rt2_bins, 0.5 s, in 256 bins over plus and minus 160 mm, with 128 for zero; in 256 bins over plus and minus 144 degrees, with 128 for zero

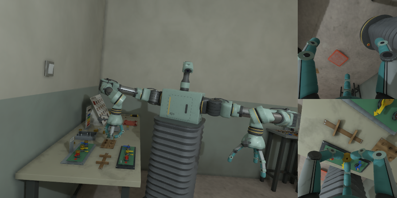R 424 -287 128, 2 -5 -100, -89 -46 1, 20, tips 0 -19 132, 16 8 132, -15 9 132. L 301 422 151, 0 0 -100, 7 -100 0, 142, tips 0 82 147, 71 -41 147, -71 -41 147. Base. Camera 1195 286 488, -90 -43 -11, -44 89 11

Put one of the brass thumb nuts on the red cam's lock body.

0 115 193 102 127 132 169 247 128 128 128 128 128 128 128 128 128 128 129 128 128 128 128 0 128 128 128 128 128 128 128 128 128 128 128 128
